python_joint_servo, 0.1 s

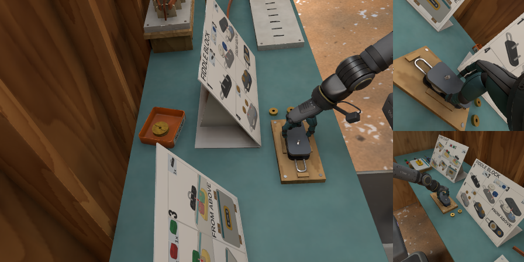R joints -36 10 -25 121 -13 14 25, 493 85 53, 0 1 -100, 100 -1 0, 32, tips 13 9 105, 12 70 106, 5 38 52. Torso joints 462. Base. Camera 677 622 724, 10 -65 -76, -99 -2 -12
arm.servo_j([-0.631, 0.178, -0.442, 2.112, -0.221, 0.243, 0.434])
arm.gripper.move(0.032)
arm.move_thumb(0.013, 0.009, 0.105)
arm.move_index(0.012, 0.070, 0.106)
arm.move_middle(0.005, 0.038, 0.052)
torso.move(0.462)
base.move(0.000, 0.000, 0.000)

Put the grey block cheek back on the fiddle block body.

arm.gripper.move(0.030)
arm.move_thumb(0.012, 0.009, 0.105)
